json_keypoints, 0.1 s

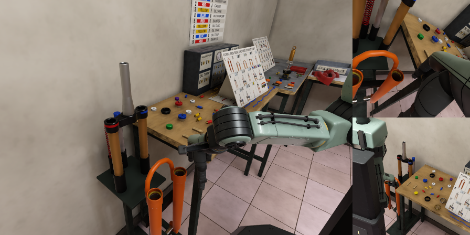R 417 116 196, 0 0 -100, 58 -81 0, 68, tips 20 -4 149, 20 115 151, 8 52 89, -13 48 80. Base. Camera 300 551 622, 35 -80 -48, -91 -42 3
{"arm": {"points": [416.3, 115.7, 316.2, 391.0, 151.5, 196.1, 442.2, 80.0, 196.2], "thumb": [19.9, -3.5, 148.8], "index": [19.9, 114.8, 151.4], "middle": [8.0, 52.3, 89.4], "ring": [-13.2, 48.2, 79.7]}, "base": [0.0, 0.0, 0.000]}

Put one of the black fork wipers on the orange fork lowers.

{"arm": {"points": [420.3, 95.4, 354.6, 400.4, 128.5, 234.6, 439.6, 62.4, 234.5], "thumb": [19.9, 7.0, 148.8], "index": [19.9, 110.2, 150.0], "middle": [8.0, 52.0, 88.8], "ring": [-13.2, 48.0, 79.5]}}
